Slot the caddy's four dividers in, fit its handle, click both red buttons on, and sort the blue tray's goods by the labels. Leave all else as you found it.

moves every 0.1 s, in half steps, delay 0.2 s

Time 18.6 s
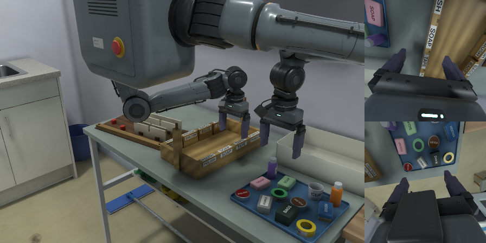C524 R564613452500600500567500426094e591529387 L542633524500600500433500574094e454600517

hold
R500496500 L500496500
R500484500e500484500 L500484500e500484500
R500470500e500468500 L500470500e500468500
R500458500e500458500 L500458500e500458500
R500448500e500456500 L500450500e503458501
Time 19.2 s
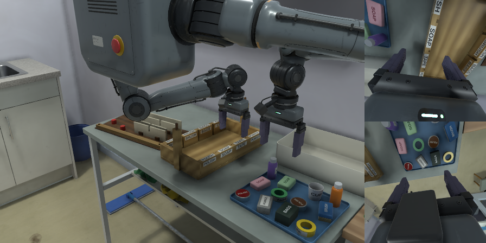C524 R564609452500600500567500426094e591526387 L542629524500600500433500574094e455596517

R500448500e500456500 L500448500e503458501
R500458500e500458500 L500456500e502460499
R500462500e500460500 L500462500e500460500
R500462500e500462500 L500462500e500460500
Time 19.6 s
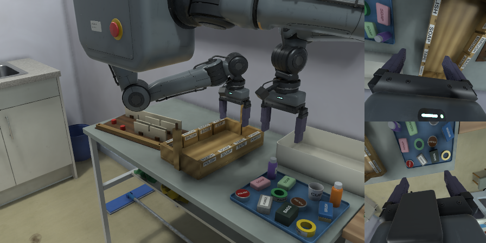C524 R564598452500600500567500426094e591516387 L542619524500600500433500574094e455587517

R500460500e500460500 L501460502e500460500
R500462500e500460500 L500460500e500460500
R500462500e500460500 L500462500e500460500
R500464500e500462500 L500464500e500460500
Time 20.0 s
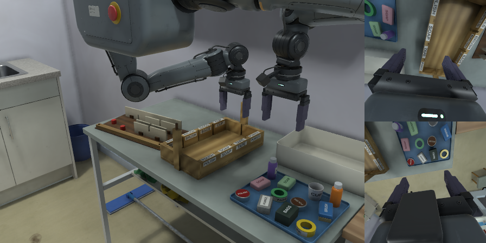C524 R564590452500600500567500426094e591507387 L542610524500600500433500574094e455578517

R500470500e500464500 L500472500e497460499
R500484500e501476502 L500484500e497472499
hold
hold
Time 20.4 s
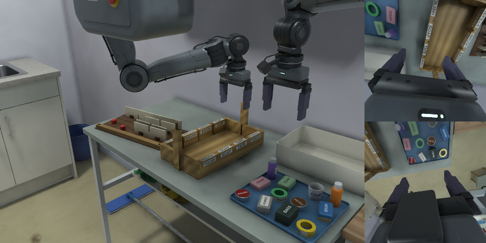C524 R564583452500600500567500426094e591500387 L542604524500600500433500574094e454570517

hold
hold
hold
B505502500
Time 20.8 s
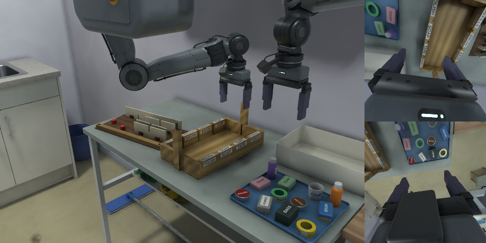C524 R564584452500600500567500426094e591500387 L542604524500600500433500574094e454571517

B516508499
B528513498
B533515498
B527512499
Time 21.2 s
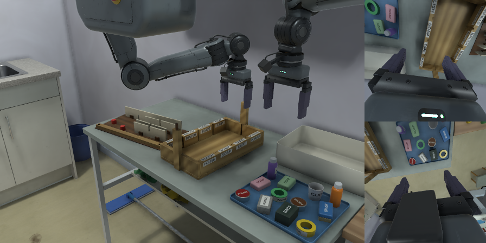C524 R566584458500600500567500426094e593500393 L545604530500600500433500574094e457571523

B513506499
hold
hold
hold
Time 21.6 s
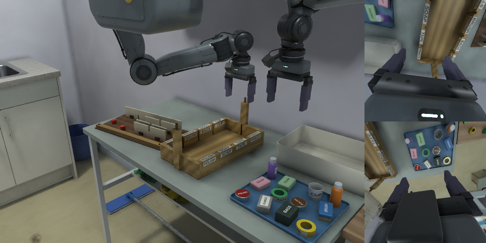C524 R569583465500600500567500426094e597500400 L548604538500600500433500574094e461571531

hold
hold
hold
hold
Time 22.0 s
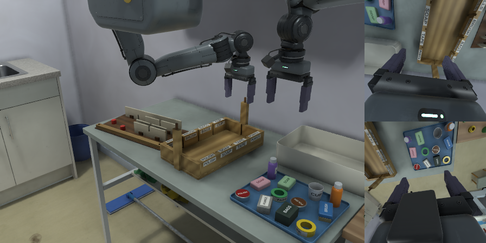C524 R569583465500600500567500426094e596500400 L548604537500600500433500574094e461571530

L503500505502502499500
L505502515505504496500
L507502525510506493500
L512502534514508491500
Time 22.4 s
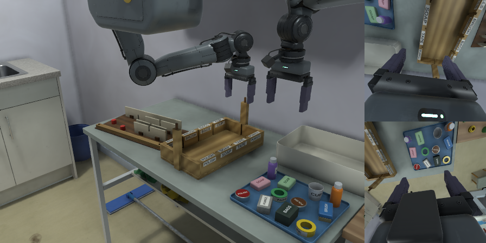C524 R569583465500600500567500426094e596500400 L549604539501600502434500575094e460571531

L514500544516510488500
L516500552520514486500
L518498562522518485500
L522494567525520484500
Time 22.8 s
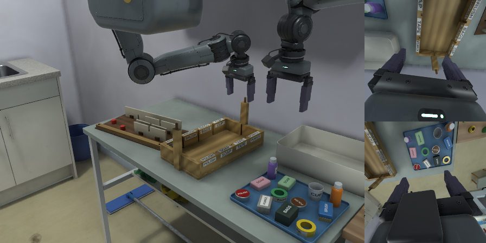C524 R569583465500600500567500426094e596500400 L552604548510599514440495580094e458571540

L522492571527522483500
L520490577527526483500
L519486577530530484500
L516482576530534484500
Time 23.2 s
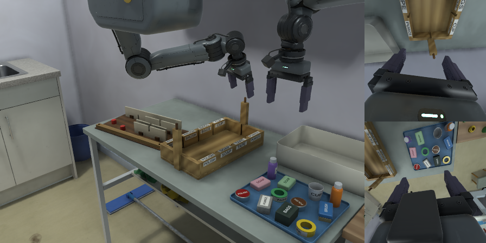C524 R569583465500600500567500426094e596500400 L556603564526592530453485587094e453568554

L512480578529536486500e464466583
L506482574528538489500e462458589
L499482573527540492500e458450588
L487486570524542495500e452444582
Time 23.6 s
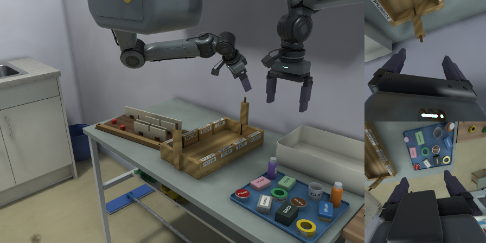C524 R569583465500600500567500426094e596500400 L559599581544580540476468591094e446561573

L475490569522542501500e448436577
L460494570520542506500e446430574
L444500568519542511500e441424567
L425508571517540518500e439418559
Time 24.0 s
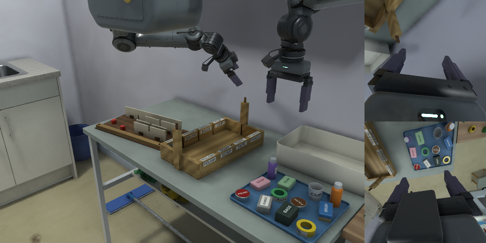C524 R569583465500600500567500426094e596500400 L554596596557573537505452587094e435547590

L405514575518536525500e438414551
L387516579516532530500e435412541
L368518582512528534500e433412531
L353516582508524536500e432412521
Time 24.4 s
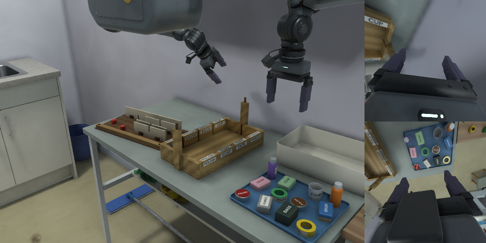C524 R569583465500600500567500426094e596500400 L533599612553579532537445574094e421528602

L342514577504520538500e432416510
L334506569502516537500e431420499
L329500558498512534500e431424490
L327496546493508532500e432430483
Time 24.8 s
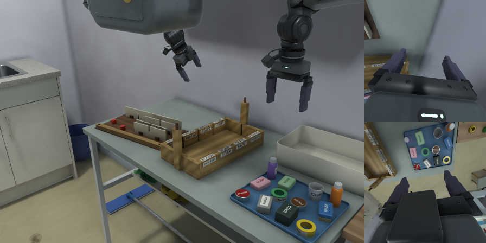C524 R569583465500600500567500426094e596500400 L499602629535589528562456564094e405509604

L332490532491502528500e435440475
L339486520490500525500e438446472
L350486504486498522500
L361484495484496518500
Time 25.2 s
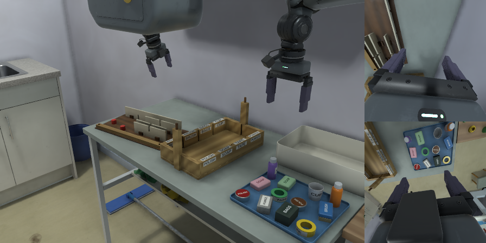C524 R569583465500600500567500426094e596500400 L462600637516596521572474564094e391495598

L374484486484494514500
L390486481485494511500e457472465
L405488476486494509500e462480465
L421488473487494506500e468488469
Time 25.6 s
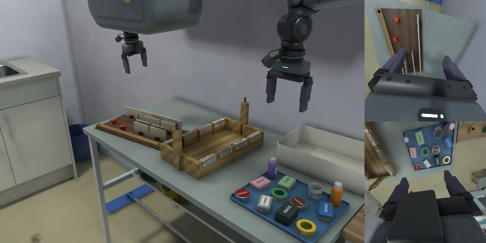C524 R569583465500600500567500426094e596500400 L434596634504599510572490569094e380487590

L435490475489494505500
L450494479491494504500
L463496482495496503500
L476496487496498500500
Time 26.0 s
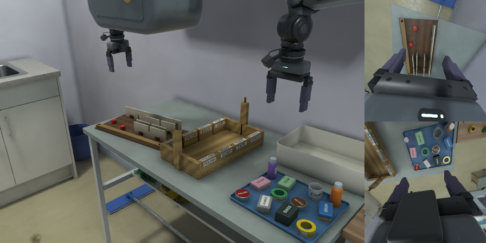C524 R569583465500600500567500426094e596500400 L419594628500600502569498573094e374484584

L488498493
hold
hold
hold
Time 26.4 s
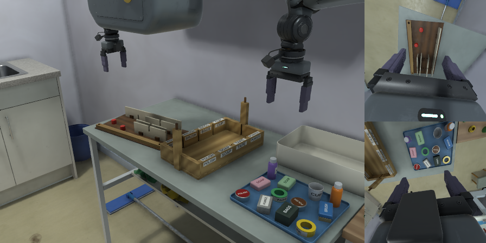C524 R569583465500600500567500426094e596500400 L415594627500600500568500573094e373483582

hold
hold
L507512492500498500460
L517526481500498500460
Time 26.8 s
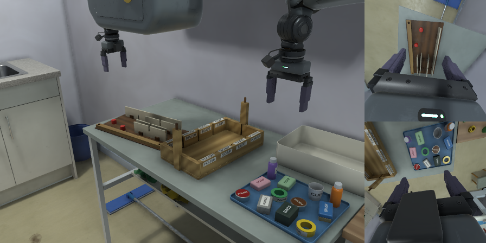C524 R569583465500600500567500426094e596500400 L415594627500600500568500573094e373483582

L533546462500496500460
L542564449500494500500
L550574441500494500500
L551576439500496500460
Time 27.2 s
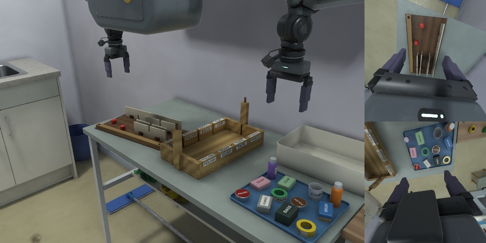C524 R569583465500600500567500426094e596500400 L422603619500600500566500575080e376486586

L553574438500496500460
L553574440500494500471
L552576440500494500500
L550574441500494500500
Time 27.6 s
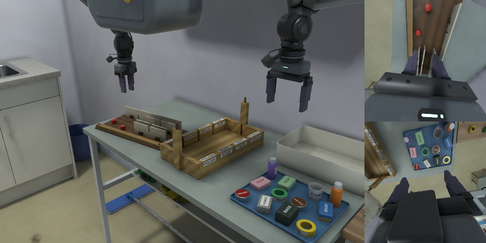C524 R569583465500600500567500426094e596500400 L434620606500600500563500578023e385494595

L550572441500494500500e565558531
L547568445500496500500
L539552460502496499500
L522534472
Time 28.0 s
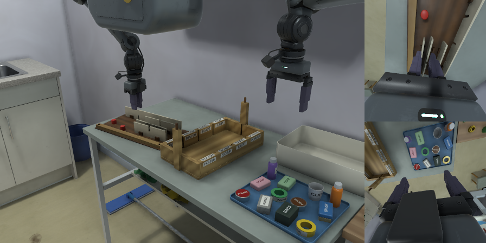C524 R569583465500600500567500426094e596500400 L445636593500600500560500580022e399507601

L509516487
hold
hold
hold
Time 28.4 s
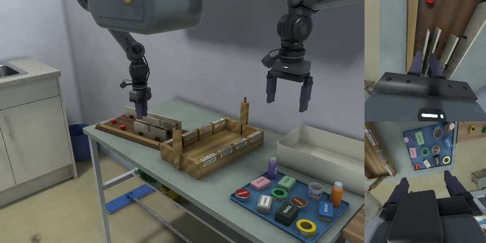C524 R569583465500600500567500426094e596500400 L448641589500600500559500581022e403511602

hold
hold
hold
L515506489500500500490
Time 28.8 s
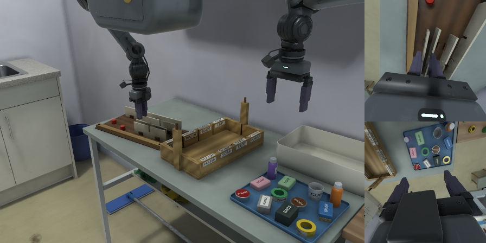C524 R569583465500600500567500426094e596500400 L448641589500600500559500581022e403511602

L531514477
L556526458
L567536449
L554546459e563548502
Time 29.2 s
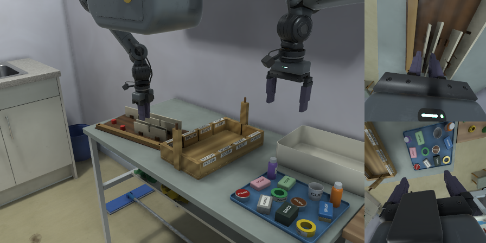C524 R569583465500600500567500426094e596500400 L454644585500600500559500581022e409516603

L528550480e547538498
L509540496
L501526497
hold
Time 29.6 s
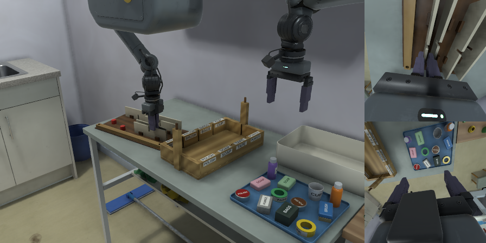C524 R569583465500600500567500426094e596500400 L462654579499600500559500581012e419525603

L498502501
hold
L500500500500500500488
L500500500
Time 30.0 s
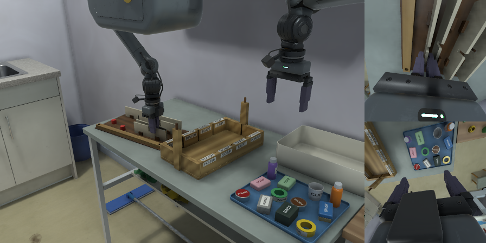C524 R569583465500600500567500426094e596500400 L462655579500600500559500581012e420526602

L500500500
hold
hold
hold
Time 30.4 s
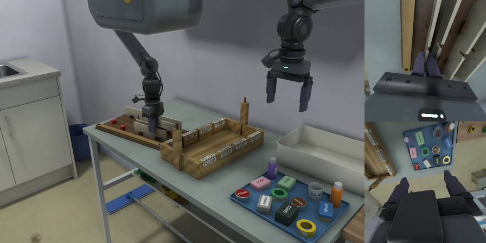C524 R569583465500600500567500426094e596500400 L462655579500600500559500581005e420526602

hold
hold
L500484500
L500462500
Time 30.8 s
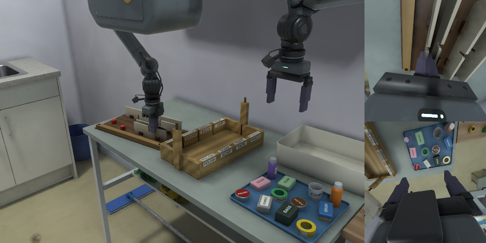C524 R569583465500600500567500426094e596500400 L462655579500600500559500581005e420526602

L501436502
L503416501
L518410496498502501500
L540418490498504501500e509470514
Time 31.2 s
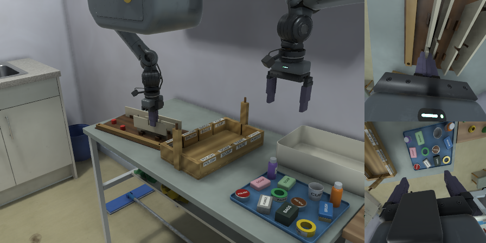C524 R569583465500600500567500426094e596500400 L462642579500600500559500581005e414519604

L570448480500506500500e550496516
L596478475500506500500
L605496470500508500500
L606500472500508500500
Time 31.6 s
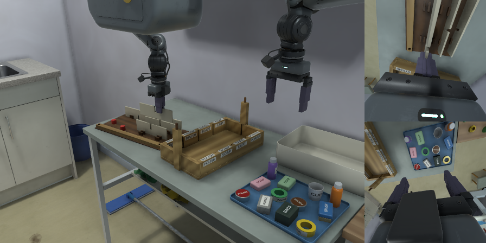C524 R569583465500600500567500426094e596500400 L476630575500600500562500579005e423517607

L606500472500508500500
L606500472500508500500
L606500472500508500500e606516481
L605500470500508500500
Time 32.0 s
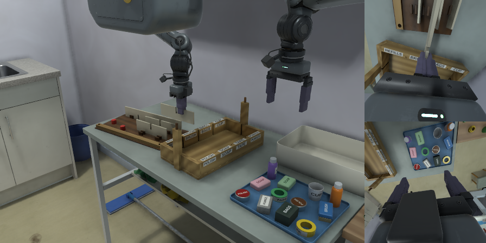C524 R569583465500600500567500426094e596500400 L499630569500600500566500575005e445524605

L606500472500508500500
L606500472500508500500
L604498473502508499500
L604500471502508499500
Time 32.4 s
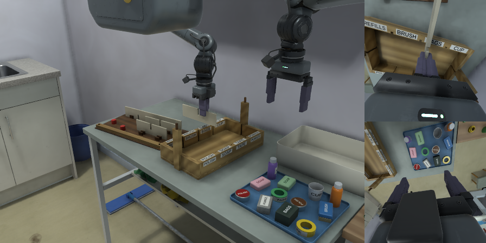C524 R569583465500600500567500426094e596500400 L523630563500600499571501570005e467527598

L600506473500506500500
L590512475500506500500
L558522486
L522530494e523506474
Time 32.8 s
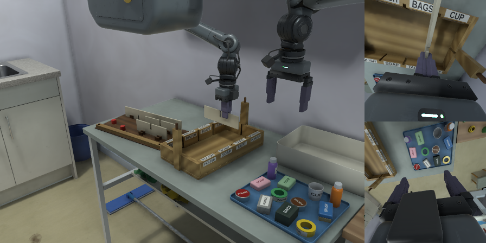C524 R569583465500600500567500426094e596500400 L544631557499600500575501567005e486529586

L502522499
L501508502
hold
hold
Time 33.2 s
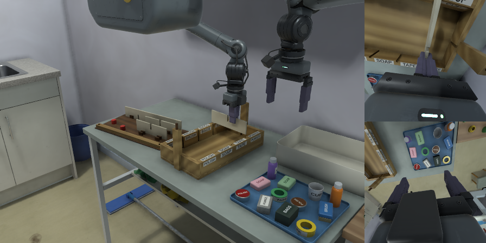C524 R569583465500600500567500426094e596500400 L548636557500600500575500566005e489530582

hold
hold
hold
L499504498
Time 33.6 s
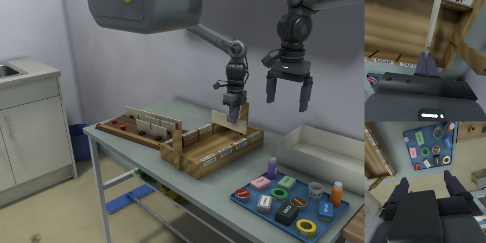C524 R569583465500600500567500426094e596500400 L548636557500600500575500566005e489530582

L498510496500502500500
L500514496
L501514497
L500512500
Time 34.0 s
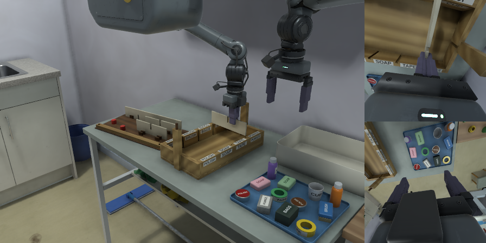C524 R569583465500600500567500426094e596500400 L547638556500600500575500566005e489531581

L500510500
hold
hold
hold
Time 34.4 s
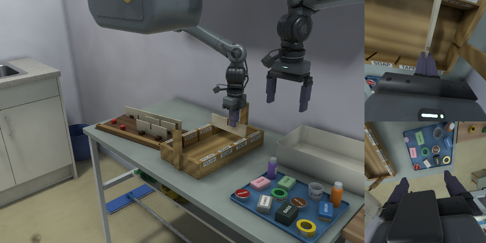C524 R569583465500600500567500426094e596500400 L547640556500600500575500566005e490532580

L500516500
L500534500
L499548498
L499554498
